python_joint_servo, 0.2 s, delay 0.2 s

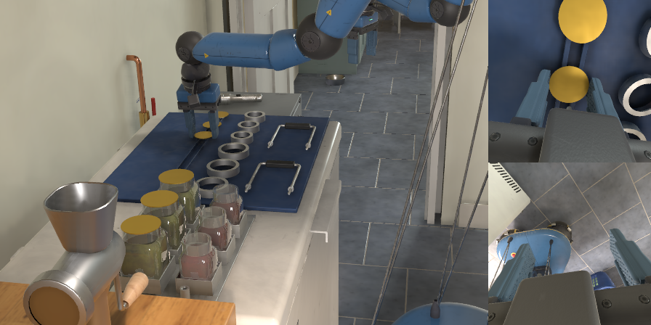R joints 18 15 88 0 -103 -18, 506 -352 85, 0 0 -100, 0 -100 0, 94. L joints 9 25 62 10 -85 -75, 593 264 31, 7 -16 -99, -91 -42 1, 47. Torso joints 799. Base. Camera -558 1522 677, 58 -71 -40, -79 -62 -5
right.servo_j([0.309, 0.262, 1.538, 0.000, -1.801, -0.309])
right.gripper.move(0.094)
left.servo_j([0.166, 0.445, 1.083, 0.167, -1.487, -1.311])
left.gripper.move(0.047)
torso.move(0.799)
base.move(0.000, 0.000, 0.000)

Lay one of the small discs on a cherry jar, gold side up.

right.servo_j([0.308, 0.260, 1.542, 0.000, -1.802, -0.308])
left.servo_j([0.242, 0.356, 1.326, 0.172, -1.635, -1.286])
left.gripper.move(0.042)
